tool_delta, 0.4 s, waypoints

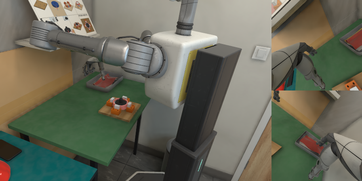R -3 472 1336, 0 100 0, -94 0 35, 104, tips 9 -10 133, 26 111 135, 7 113 135, -11 43 71. L -200 472 1064, 0 100 0, 94 0 -35, 104, tips 9 10 133, 25 -112 135, 7 -113 135, -11 -43 71. Base. Camera 696, 5 46 89, 100 -10 0

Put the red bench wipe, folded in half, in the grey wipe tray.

done
